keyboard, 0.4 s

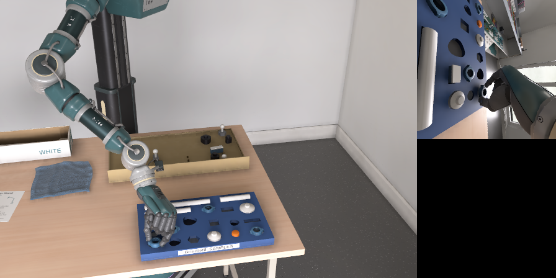R -136 821 924, -21 89 -40, 88 -1 -48, 14, tips 15 26 124, 15 66 126, 7 44 68, -10 41 60, -21 40 54. Base. Camera 1600, 0 49 87, 100 0 0

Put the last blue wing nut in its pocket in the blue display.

> z3 thumb 0 -7 1 index 0 6 1
